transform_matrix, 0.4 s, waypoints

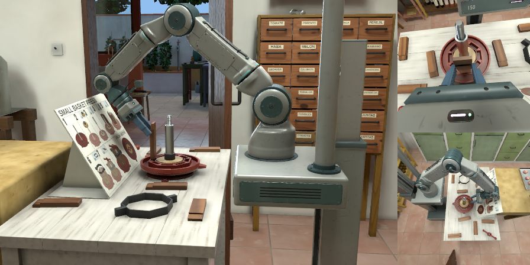R 476 -118 150, -65 -1 -76, 0 100 -1, 37. Base. Camera 139 1315 456, 11 -97 -21, -99 -11 0
matrix: -0.760 0.002 -0.650 0.476 0.010 1.000 -0.009 -0.118 0.650 -0.013 -0.760 0.150; gripper: 0.037
base: 0.000 0.000 0.000

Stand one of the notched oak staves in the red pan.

matrix: -0.760 -0.007 -0.650 0.476 0.003 1.000 -0.015 -0.117 0.650 -0.013 -0.759 0.140; gripper: 0.027
